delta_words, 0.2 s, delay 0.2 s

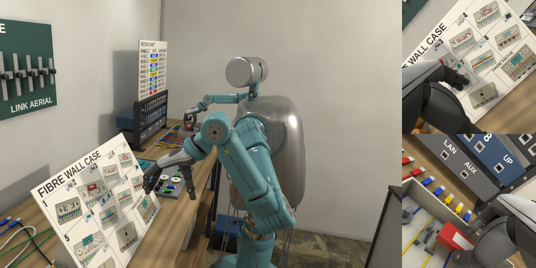R -38 521 1816, -7 100 3, -97 -8 21, 15, tips 15 24 124, 15 64 125, 7 45 63. L -49 375 665, 0 100 0, 98 0 -22, 96, tips 15 12 123, 21 -106 124, 4 -106 125. Base. Camera 574, 2 30 95, 100 -8 0

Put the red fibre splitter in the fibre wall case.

R down 27 tipaway 0 close 14t502521494i503481493m500500500 L right 0
